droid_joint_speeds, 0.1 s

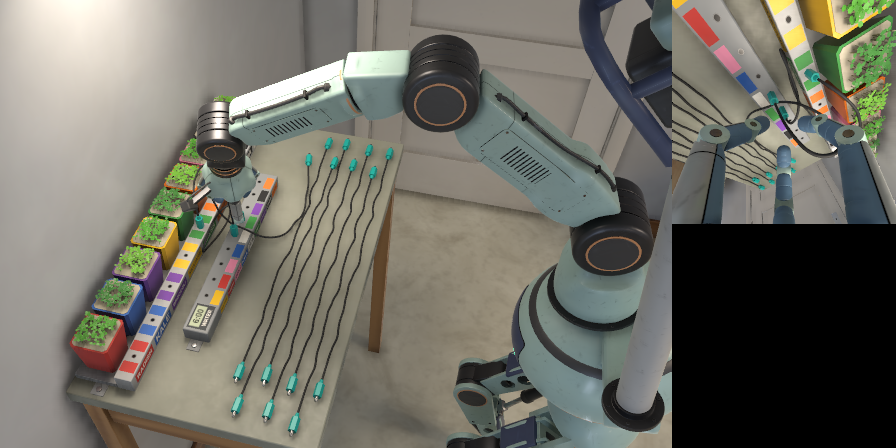R joints -5 35 73 -23 58 77, 613 -22 972, 13 -30 -94, 47 -82 33, 37, tips 0 -27 147, 23 13 147, -23 13 146. Torso joints 250. Base. Camera 214 810 1909, 16 -65 -74, -97 -23 0

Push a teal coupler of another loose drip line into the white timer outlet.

[0.37, -0.15, -0.09, 0.72, 0.12, -1.65, 0.74, 0.000, 0.000, 0.000, 0.000, 0.000, 0.000, 0.000, 0.000, 0.000, 0.000, 0.000, 0.000, 0.00]
